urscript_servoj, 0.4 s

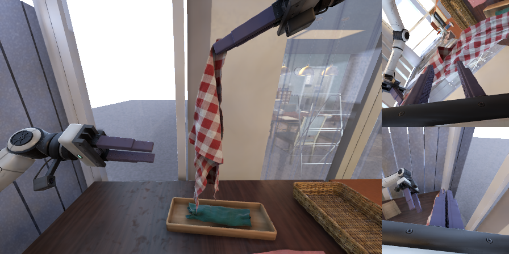R joints 122 37 -62 72 121 -74 171, 503 -70 662, 40 83 -39, 90 -44 0, 2. L joints 53 52 -26 103 132 -66 11, 458 108 412, 8 -99 -14, 54 16 -82, 50. Torso joints 359. Base. Head 0 17. Camera 163 0 574, 95 0 -30, 0 -100 0
servoj([2.1270, 0.6444, -1.0897, 1.2534, 2.1101, -1.3002, 2.9792]) # right
rq_move(251) # right
servoj([0.9287, 0.9107, -0.4570, 1.7977, 2.3062, -1.1489, 0.1945]) # left
rq_move(155) # left
set_torso([0.359])
set_base([0.000, 0.000, 0.0000])
set_head([-0.0017, 0.3019])

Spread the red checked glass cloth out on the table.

servoj([2.1264, 0.6446, -1.0893, 1.2532, 2.1109, -1.2999, 2.9796]) # right
rq_move(254) # right
servoj([1.0792, 0.6860, -0.4688, 1.5938, 2.2147, -1.3521, -0.2235]) # left
set_head([-0.0017, 0.3045])
